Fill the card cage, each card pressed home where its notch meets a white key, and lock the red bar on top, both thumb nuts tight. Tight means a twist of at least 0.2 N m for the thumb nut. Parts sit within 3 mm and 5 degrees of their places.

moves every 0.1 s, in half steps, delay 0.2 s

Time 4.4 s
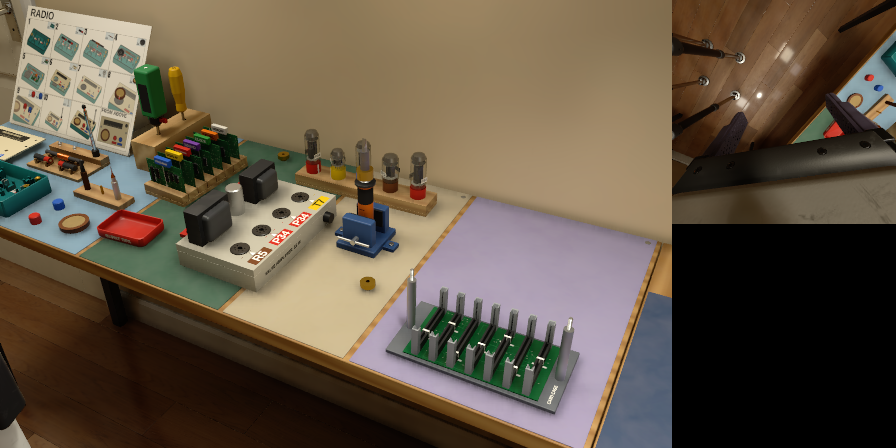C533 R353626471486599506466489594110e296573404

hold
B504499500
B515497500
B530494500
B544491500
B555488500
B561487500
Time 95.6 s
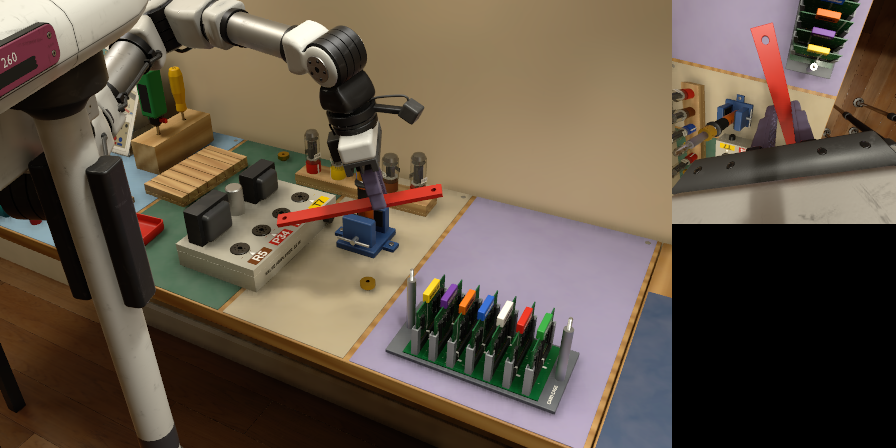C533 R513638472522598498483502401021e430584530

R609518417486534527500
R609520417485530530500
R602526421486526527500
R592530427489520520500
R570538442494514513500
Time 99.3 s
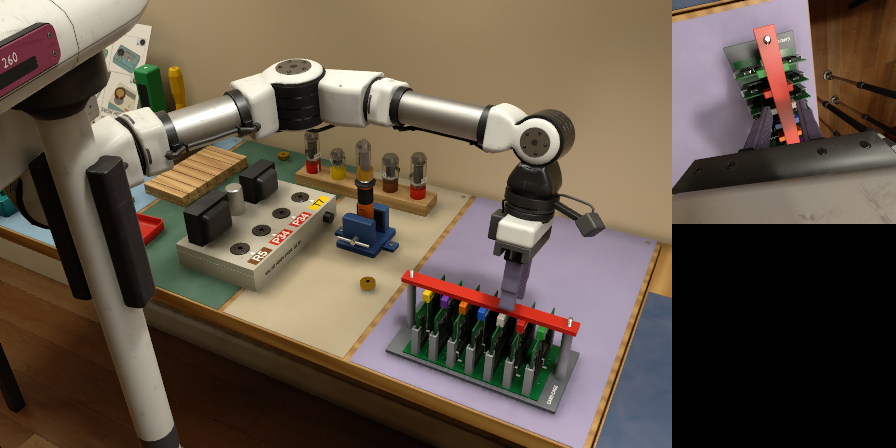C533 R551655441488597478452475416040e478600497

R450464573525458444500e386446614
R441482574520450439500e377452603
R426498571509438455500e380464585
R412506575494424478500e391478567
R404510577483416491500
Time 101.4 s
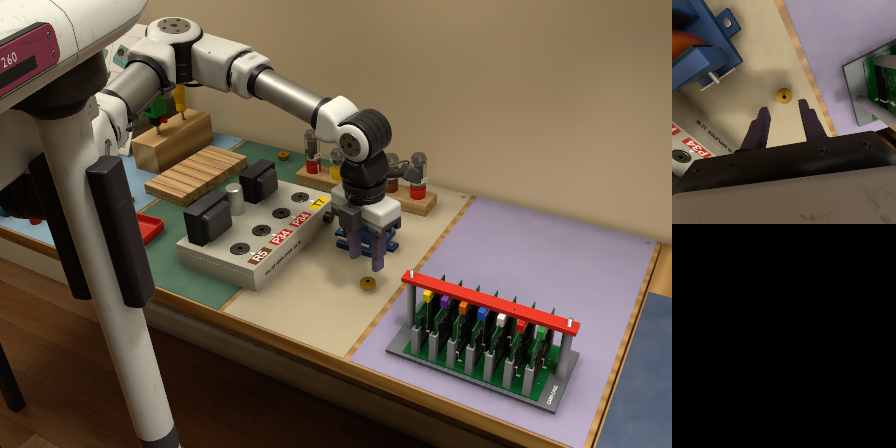C533 R503674487500600500570500428040e427596534

R502550499
R502554499
R500542500
R500530500
R500520500
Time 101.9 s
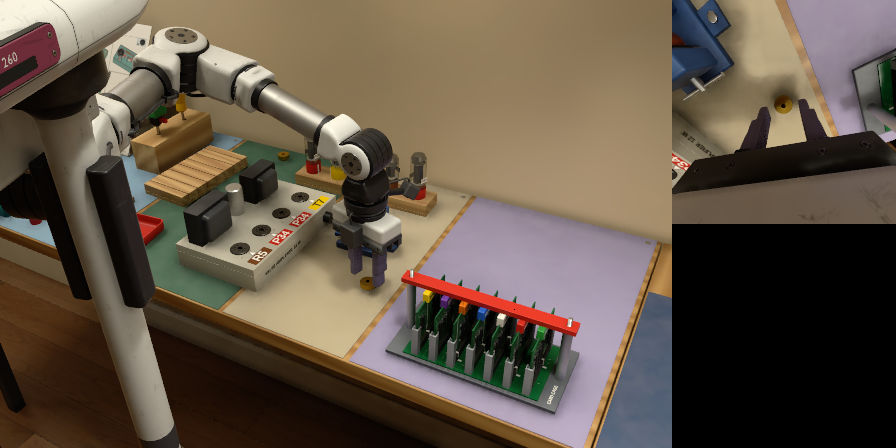C533 R503684486500600500570500428040e429601534

R500512500
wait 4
R500500500500500500460
hold
hold
hold
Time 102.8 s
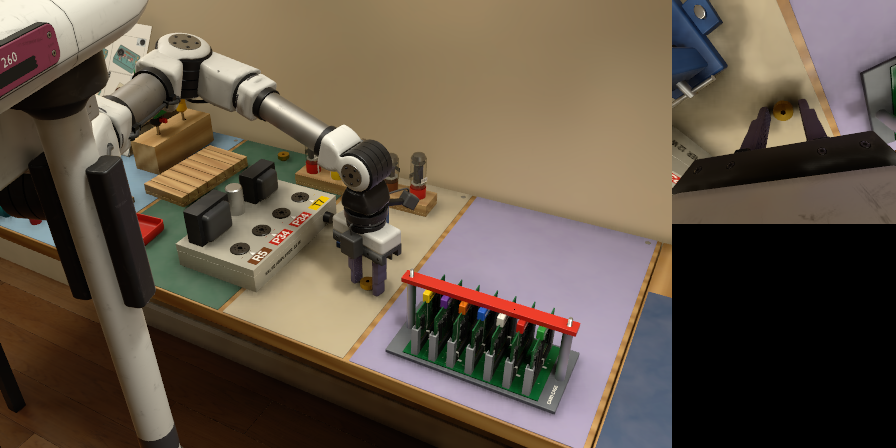C533 R503686486500600500570500428040e429603534

hold
hold
R500494500
R500462500
R500426500
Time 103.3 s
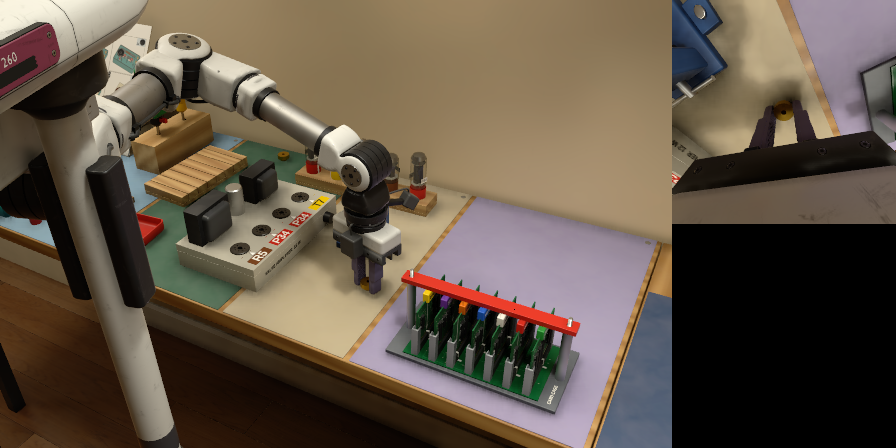C533 R503686486500600500570500428025e429603534

R500392500
R504380495501496497500
R519390477503474485500
R533414457504446472500
R537442445501426474500
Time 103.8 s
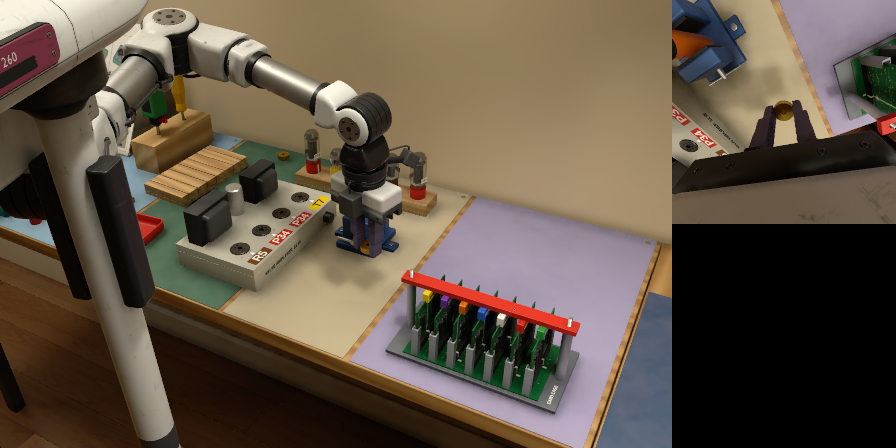C533 R504662485504600501574497433025e426590533

R536462444492416482500e536484486
R534476447486412488500
R531480447483412494500
R531480442482414506500
R531484438482418517500
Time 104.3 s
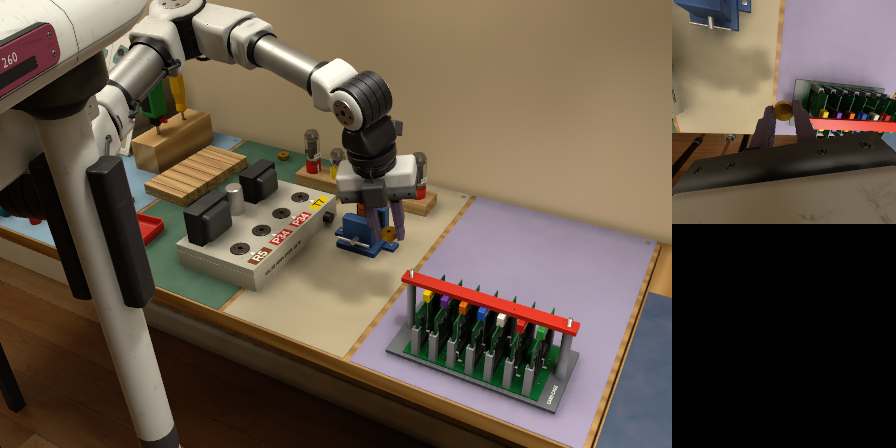C533 R513652472516599503599484498025e435584529

R526498443487434522500
R519512454492454521500
R510514473496476514500
R503506489499490505500
hold
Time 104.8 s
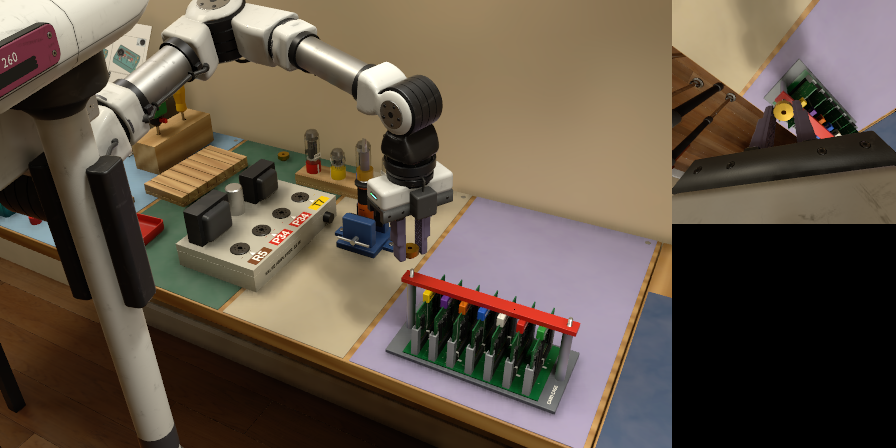C533 R518652459499600499588501547025e451583520

hold
R501500502
R503508501
R503520501
R502526499
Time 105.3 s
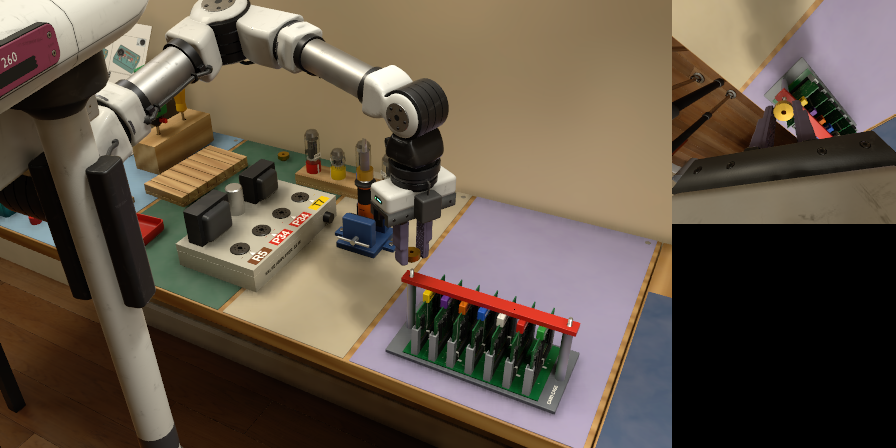C533 R518653459499600499588501547025e451584520

R502522499
R500518500
R500516500
R500514500
R500510500
